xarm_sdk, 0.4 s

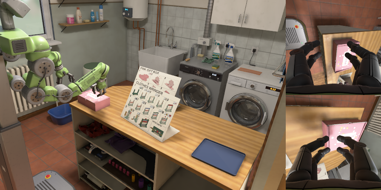R 510 -148 1008, 16 42 -89, -6 91 42, 19, tips 18 -18 147, 18 17 147, -18 17 147, -18 -17 146. L 431 132 1023, 33 0 -94, 94 -1 33, 70, tips 18 43 147, 18 -43 146, -18 -43 147, -18 42 147. Base. Camera -492 -1377 1739, 71 56 -43, 64 -77 4
right.set_servo_cartesian([509.6, -148.4, 1008.5, 154.7, 9.8, 179.2])
right.set_gripper_position(131)
right.move_thumb(18.2, -18.0, 146.9)
right.move_index(18.4, 17.4, 146.5)
right.move_middle(-18.4, 17.0, 146.8)
right.move_ring(-18.4, -17.3, 146.5)
left.set_servo_cartesian([430.9, 131.6, 1023.1, 160.8, 0.1, 89.5])
left.set_gripper_position(470)
left.move_thumb(18.4, 43.0, 146.6)
left.move_index(18.4, -42.6, 146.4)
left.move_middle(-18.4, -42.7, 146.5)
left.move_ring(-18.4, 42.4, 146.8)
base.move(0.0, 0.0, 0.0)

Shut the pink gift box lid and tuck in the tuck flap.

right.set_servo_cartesian([497.8, -188.0, 1038.0, 154.9, 12.7, 179.2])
right.set_gripper_position(197)
right.move_thumb(18.2, -21.8, 146.8)
right.move_index(18.4, 21.6, 146.5)
right.move_middle(-18.4, 21.3, 146.8)
right.move_ring(-18.4, -21.4, 146.5)
left.set_servo_cartesian([430.2, 136.9, 1025.8, 162.0, 0.0, 89.3])
left.set_gripper_position(487)
left.move_thumb(18.4, 44.3, 146.6)
left.move_index(18.4, -44.1, 146.3)
left.move_middle(-18.4, -44.2, 146.5)
left.move_ring(-18.4, 43.9, 146.8)
base.move(-0.1, 0.1, 0.0)
